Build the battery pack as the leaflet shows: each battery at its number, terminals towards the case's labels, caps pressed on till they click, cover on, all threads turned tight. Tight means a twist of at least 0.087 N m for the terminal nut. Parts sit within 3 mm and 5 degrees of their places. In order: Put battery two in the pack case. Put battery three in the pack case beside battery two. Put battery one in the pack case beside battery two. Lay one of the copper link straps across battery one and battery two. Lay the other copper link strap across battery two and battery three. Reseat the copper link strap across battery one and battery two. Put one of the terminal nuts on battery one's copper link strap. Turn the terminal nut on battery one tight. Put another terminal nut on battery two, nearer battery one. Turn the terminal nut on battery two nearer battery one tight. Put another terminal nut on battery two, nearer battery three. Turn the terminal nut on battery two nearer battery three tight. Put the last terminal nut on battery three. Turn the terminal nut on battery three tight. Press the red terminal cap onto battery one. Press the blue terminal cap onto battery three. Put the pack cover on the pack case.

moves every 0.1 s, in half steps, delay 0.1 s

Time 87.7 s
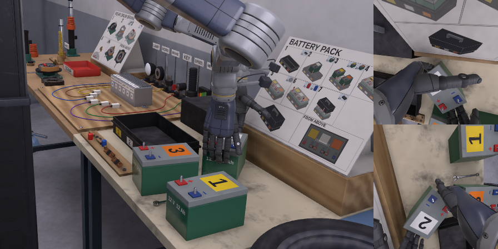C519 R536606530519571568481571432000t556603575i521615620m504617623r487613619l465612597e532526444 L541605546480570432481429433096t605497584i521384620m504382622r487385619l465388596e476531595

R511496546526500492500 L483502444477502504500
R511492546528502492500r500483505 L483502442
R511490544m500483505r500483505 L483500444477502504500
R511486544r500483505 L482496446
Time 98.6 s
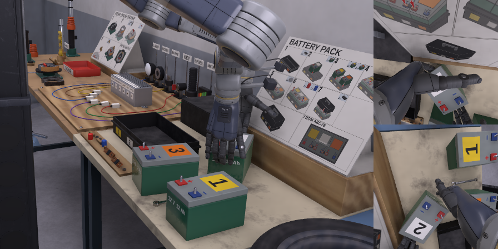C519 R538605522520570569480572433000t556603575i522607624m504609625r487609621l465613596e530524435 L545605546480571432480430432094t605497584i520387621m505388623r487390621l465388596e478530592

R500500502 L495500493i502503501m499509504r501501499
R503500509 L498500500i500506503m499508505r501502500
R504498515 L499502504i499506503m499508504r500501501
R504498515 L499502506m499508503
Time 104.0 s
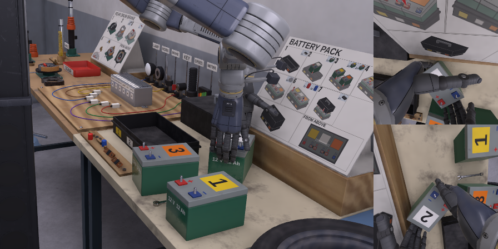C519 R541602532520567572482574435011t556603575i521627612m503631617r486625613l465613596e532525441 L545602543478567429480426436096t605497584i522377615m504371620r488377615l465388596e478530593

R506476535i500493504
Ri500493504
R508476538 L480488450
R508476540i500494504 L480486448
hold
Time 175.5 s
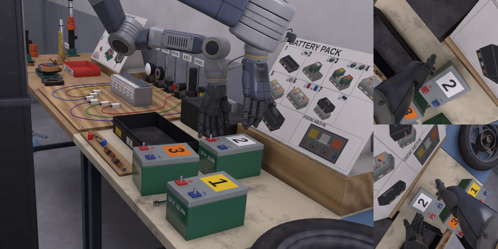C519 R546582530470577557536564432000t555603575i521605624m507594627r487610621l463616593e536517444 L536605542535568435532427440000t556396575i521393624m506403627r487390621l463384593e456550590

hold
R498500498500498500500 L498496500
R497500491496490497500 L498480500
R494500485495482493500e506484499 L498462502
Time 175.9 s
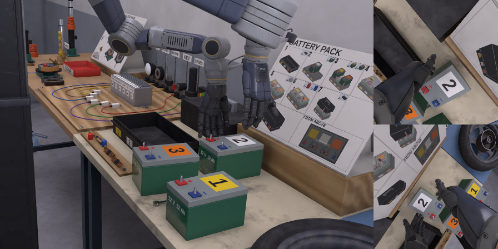C519 R545582529469577556537564433000t555603575i521605624m507594627r487610621l463616593e536517444 L536605542535568435532427440000t556396575i521392623m506403627r487390621l463384593e456550590

R494498477491472490500 L498440502500502500500
R493498468488464488500 L491426505502506500500
R492500464486456484500 L474432522512522500500e507474530
R490502462485450481500 L453450539520538501500e497470540
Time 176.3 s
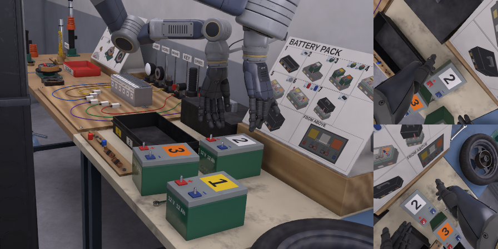C519 R544583523464583542557555439000t555603575i521605624m507594627r487610621l463616593e537513442 L535591544532569435530428438000t556396575i521392623m506403627r487390621l463384593e458548593

R492500462487446482500 L438466555526550502500e485472544
R492500464489444480500 L429480561532558503500e476474547
R493500468491444478500 L429484561532562503500e474472548
R494498473493444479500 L434486556532562501500e472468548
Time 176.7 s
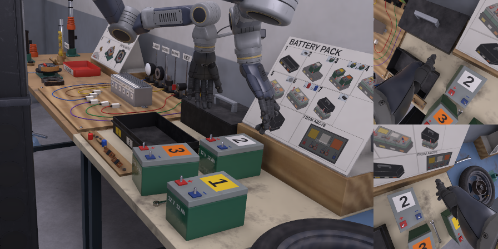C519 R543583514465592519585540465000t555603575i521605624m507594627r487610621l463616593e538507438 L520585556507583444502444417000t556396575i521392623m506403627r487390621l463384593e454542602

R494498475496442477500 L448490546531562497500e474464544
R496498477498442477500 L464492537528562492500e477462541
R495498479499444480500 L477494527524562488500e478462537
R495498479501444480500 L487496518523562485500e478462535
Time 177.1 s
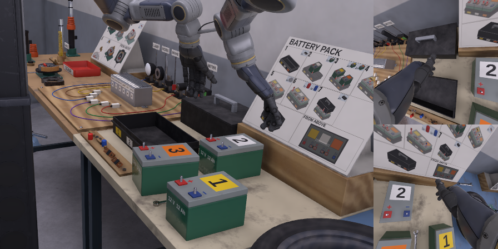C519 R543583508476597503597523506000t555603575i521605624m507594627r487610621l463616593e537500432 L510583567489593466459464416000t556396575i521392623m506403627r487390621l463384593e447535613

R493500483501442480500 L493498515521564485500e476460533
R490502486503442482500 L496498513521564483500e472458532
R487504492504442487500 L500500510517564483500e473456530
R482504497504440490500 L508502503512564486500e475456528
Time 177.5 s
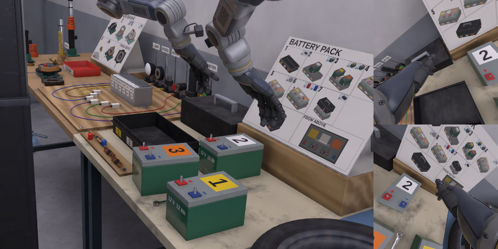C519 R542584505491600497587510548000t555603575i521605624m507594627r487610621l463616593e534495424 L509583571489599488420484442000t556396575i521392623m506403627r487390621l463384593e442526620

R480504501503440492500 L516502499508566487500e482454523
R479506503505440495500 L525504494506568489500e494450521
R479508507505440497500 L532506489502568490500e509446518
R476508508505440497500 L537506482499568492500e528438513
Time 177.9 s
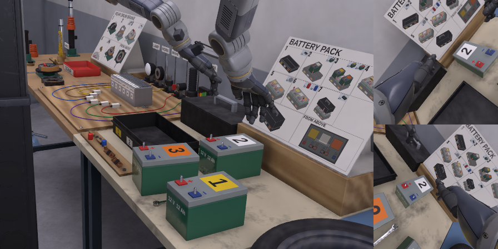C519 R538585505498600497556504583000t555603575i521605624m507594627r487610621l463616593e532488421 L513585570494600499401494489000t556396575i521392623m506403627r487390621l463384593e438515625

R474510512505440495500 L540506476497568493500e554424505
R473510514505444495500 L541506474495564495500e576412492
R480506511503460496500 L532502479494544497500e574420484
R487504506501478496500 L523498484496524499500e560442479
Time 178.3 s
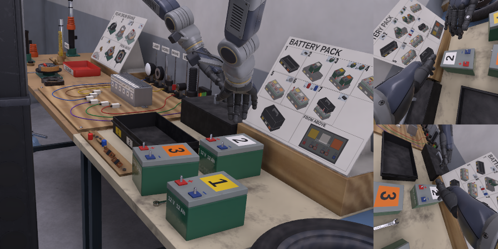C519 R533587508502600500516500599000t555603575i521605624m507594627r487610621l463616593e535481428 L522586566498600499407498537000t556396575i521392623m506403627r487390621l463384593e449499627

R489502504501486496500 L513500484496514501500e553452476
R489502504500488498500 L510502486498512500500e551450474
R491502505500488498500 L510502487498514502500e552454468
R493502505500488498500 L509502485495516503500e548460467
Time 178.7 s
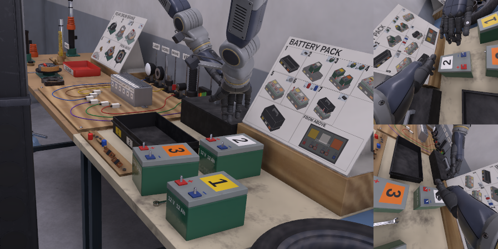C519 R531588509504600500504499600000t555603575i521605624m507594627r487610621l463616593e536479431 L525587563497600498413498549000t556396575i521392623m506403627r487390621l463384593e461487622

R491502505502488498500 L514500488498514500500e542472468
R489504504502488498500 L516502488500512498500e511516494
R489502504501488496500 L512502486498514500500e476566522
R484504512501476494500 L525504474495526503500e468618523
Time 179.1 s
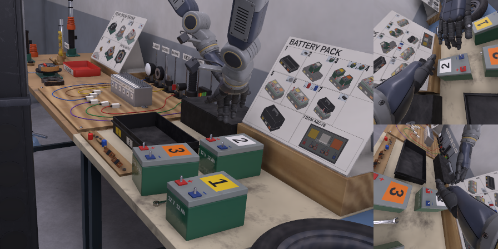C519 R530589510506600502495498600000t555603575i521605624m507594627r487610621l463616593e537480433 L529588560496600497418498558000t556396575i521392623m506403627r487390621l463384593e468483617

R474510522502460490500 L544508457493542507500e499632492
R470514523502456488500 L549510449490548509500
R472514520502458490500 L545510449490544509500
R479510515501466492500 L533508459493534505500
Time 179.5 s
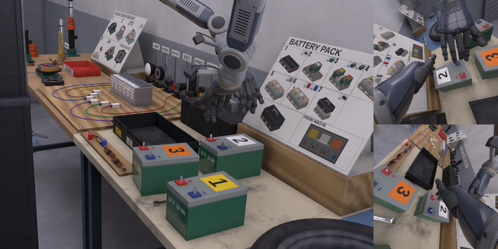C519 R525592515512599506467499594000t555603575i521605624m507594627r487610621l463616593e539480439 L538589551489599493439499579000t556396575i521392623m506403627r487390621l463384593e468507616

R482506511501476492500 L521504471495524503500
R485502508501486494500 L510500486498514502500
R491500505500494498500 L501500494
hold
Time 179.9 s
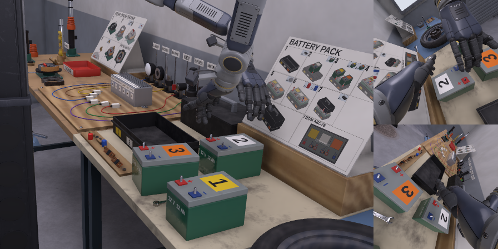C519 R522593517516598509452500588000t555603575i521605624m507594627r487610621l463616593e540481445 L543590546485598492453500588000t556396575i521392623m506403627r487390621l463384593e476514607

hold
hold
L498498500
hold
L498496500
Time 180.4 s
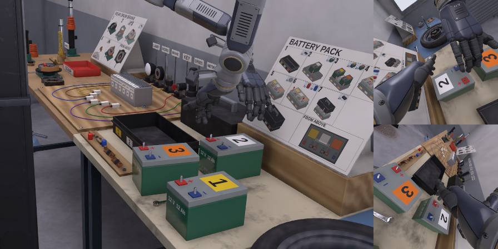C519 R523593517515598509452500588000t555603575i521605624m507594627r487610621l463616593e540481446 L543590546485598492452500588000t556396575i521392623m506403627r487390621l463384593e476514607

hold
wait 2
Lt503502501i500497499
Lt523521509i500494497m500494498r500499499
Lt529554526i500487492m499488495r500494496l501498498
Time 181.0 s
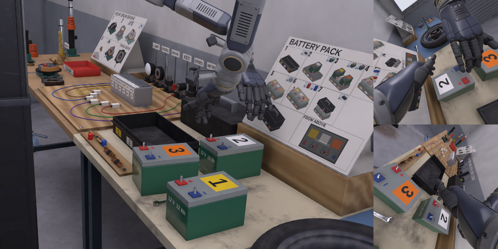C519 R523593517515598509452500588000t555603575i521605624m507594627r487610621l463616593e540481446 L543590546485599492452500588000t556397575i521391623m506403627r487390621l463384593e476514607

Lt509587538i500483488m499473486r500484489l503495495
Lt466604531i500482486m498473484r500483487l505493493
Lt434590509i500491491r500489491l505493492
Lt444557494i500496495m499491493r500495495
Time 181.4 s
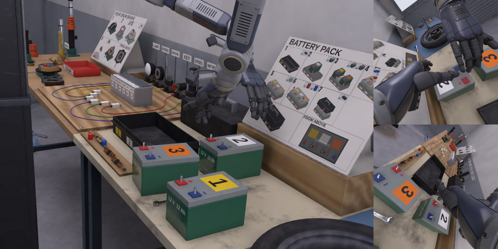C519 R522593517515598509452500588000t555603575i521605624m507594627r487610621l463616593e540481446 L543590546485599492452500588096t561494618i522371610m504375613r487375610l467378587e476514607

Lt470527489r500496496
Lt487511493
Lt495505494
Rt500499502
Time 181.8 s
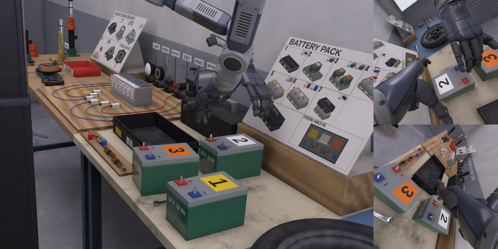C519 R522593517515598509452500588000t555603575i521605624m507594627r487610621l463616593e540481446 L543590546485598492452500588096t518535610i522370607m504370608r487370605l469375584e476514607

Rt516489505i500505498m500503499 Lt497500498
Rt529459519i500514492m499513495r500505497l501501499 Lt499500499
Rt520425534i500518489m498526489r501510493l503504497 Lt500500499
Rt483400535i500520485m497527486r501518486l505507493
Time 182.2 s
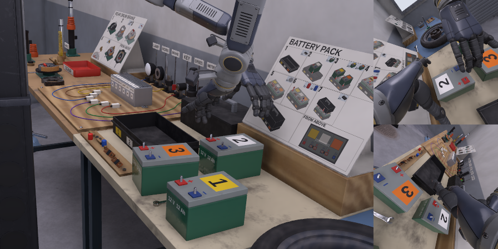C519 R522593517515598509452500588000t569592582i521610623m507598626r487611620l463616593e540481446 L543590546485598492452500588096t514536607i522370607m504370608r487369605l469375583e476514607

Rt439399516i500513489m498523486r501513489l505507492
Rt440430499l503505494
Rt462462488i500503497r500506495
Rt484486490m500502498
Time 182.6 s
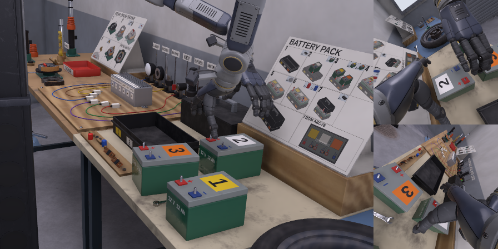C519 R522593517515598509452500588096t531478616i521629608m504628610r488627608l468623586e540481446 L543590546485599492452500588096t515536606i522370607m504370608r487369605l469375583e476514607

Rt495496494
Rt496499497r500501499
Rt499500499
hold
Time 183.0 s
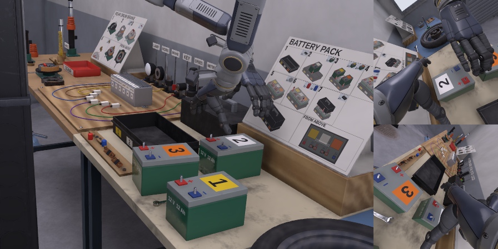C519 R522593517515598509452500588096t516464606i521630607m504630608r488631604l470623585e540481446 L543590546485599492452500588096t515536606i522370607m504370608r487369605l469375583e476514607

Re500508490
hold
Re499508492
Re498514488
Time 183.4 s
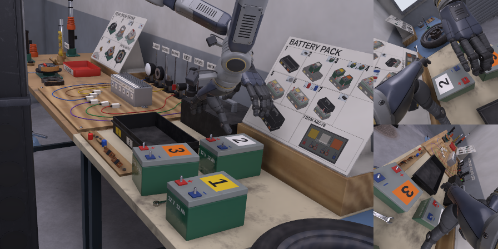C519 R523593517516598509452500588096t515464606i521630607m504630608r488631604l470623585e540482444 L543590546485599492452500588096t515536606i522370607m504370608r487369605l469375583e476514607

hold
Re498512488
hold
Re498514488
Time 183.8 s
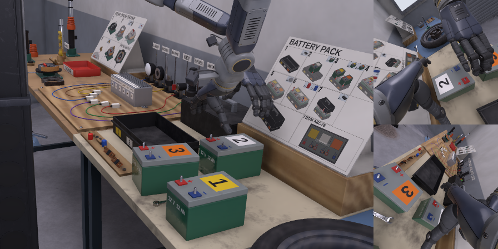C519 R523593517516598509452500588096t515464606i521630607m504630608r488631604l470623585e540484441 L543590546485599492452500588096t515536606i522370607m504370608r487369605l469375583e476514607

Re497516481
Re495522479
Re494526477
Re493530468
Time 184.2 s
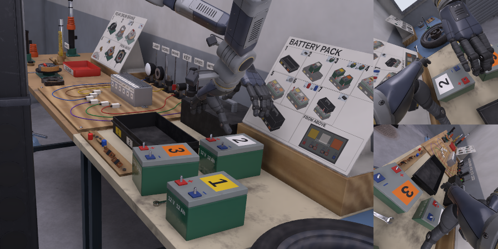C519 R522593517515598509452500588096t515464606i521630607m504630608r488631604l470623585e539487438 L543590546485598492452500588096t515536606i522370607m504370608r487369605l469375583e476514607

Re487538466
Re482552461
Re475562453
Re467574452
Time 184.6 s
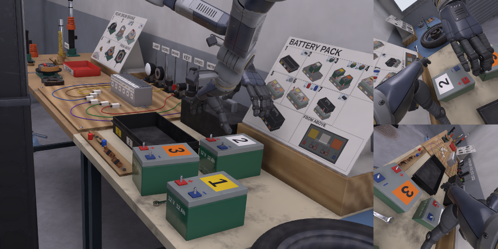C519 R523593517515598509452500588096t515464606i521630607m504630608r488631604l470623585e537495431 L543590546485598492452500588096t515536606i522370607m504370608r487369605l469375583e476514607

Re459582453
Re452588460
Re446590469
Re441592478
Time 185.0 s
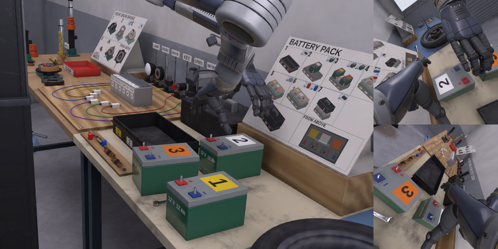C519 R523593517515598509452500588096t515464606i521630607m504630608r488631604l470623585e528512420 L543590546485599492452500588096t515536606i522370607m504370608r487369605l469375583e476514607

Re435594489
Re450570498
hold
hold
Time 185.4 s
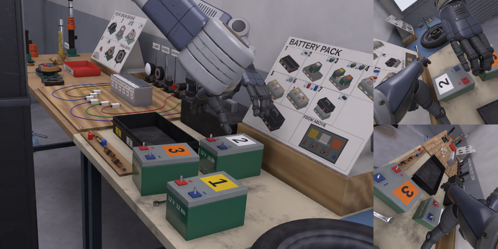C519 R522593517515598509452500588096t515464606i521630607m504630608r488631604l470623585e515531417 L543590546485599492452500588096t515536606i522370607m504370608r487369605l469375583e476514607

hold
R500496486
R503492470
R505486454
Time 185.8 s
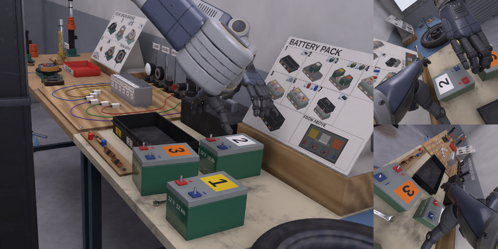C519 R523593515515598509452500588096t515464606i521630607m504630608r488631604l470623585e514531416 L543590546485598492452500588096t515536606i522370607m504370608r487369605l469375583e476514607

R508482440
R510480427
R511480423e453478452
R512482429
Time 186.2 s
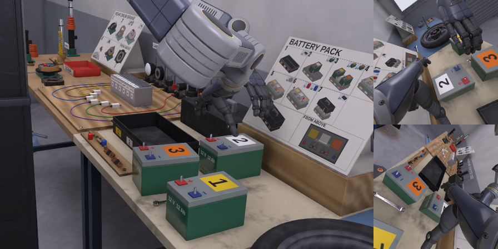C519 R526589501516598509452500588096t515464606i521630607m504630608r488631604l470623585e507526406 L543590546485599492452500588096t515536606i522370607m504370608r487369605l469375583e476514607

R510484441
R507488459
R502492474
R500496486
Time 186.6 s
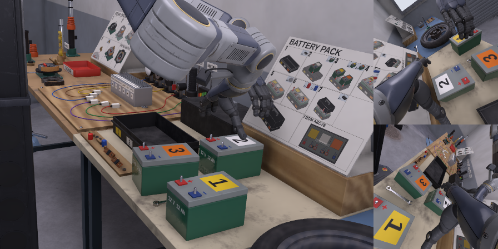C519 R528586489516598509452500588096t515464606i521630607m504630608r488631604l470623585e499522398 L543590546485599492452500588096t515536606i522370607m504370608r487369605l469375583e476514607

hold
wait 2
R498498502
R497496506502500500500
R494494513506500501500
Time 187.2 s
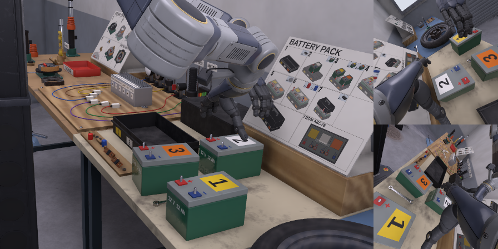C519 R528585488515598509452500588096t515464606i521630607m504630608r488631604l470623585e498521397 L543590546485598492452500588096t515536606i522370607m504370608r487369605l469375583e476514607

R493490519510500500500e502502502
R493484527516498501500e506496501
R493480533520498501500e506498501
R494476537524500500500e504500503
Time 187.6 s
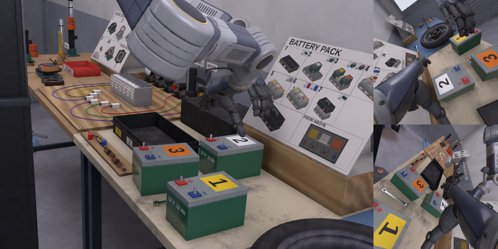C519 R527583493515598517451493587096t515464606i521630607m504630608r488631604l470623585e498521397 L543590546485599492452500588096t515536606i522370607m504370608r487369605l469375583e476514607

R495472542526502500500e502500500
R498466546529506499500e504500503
R502462549533508499500e504498501
R509458546533510499500e506498501
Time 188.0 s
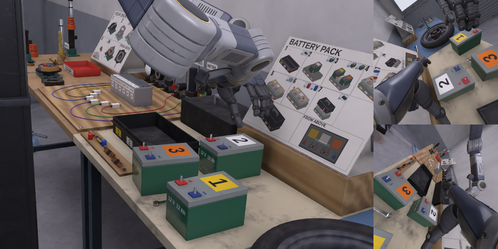C519 R527577503515592535453476585096t515464606i521630607m504630608r488631604l470623585e499521398 L543590546485599492452500588096t515536606i522370607m504370608r487369605l469375583e476514607

R517456543533514497500e504502503
R530454541534520493500e502502502
R545454536532526489500e502504502
R559454526529530484500e500506502
